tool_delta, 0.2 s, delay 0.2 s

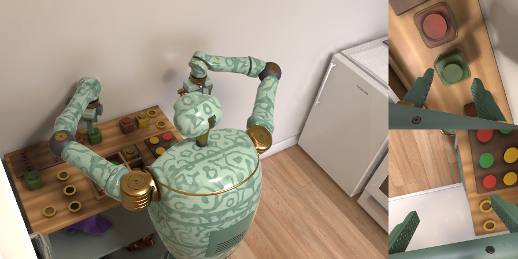R 120 1173 1316, 0 100 0, -85 0 -52, 110. L -302 1281 1247, 0 100 0, 9 0 100, 58. Base. Camera 2238, 7 71 70, 100 -10 0

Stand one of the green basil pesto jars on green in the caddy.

R500500500 L499500524500500500500 B500500500
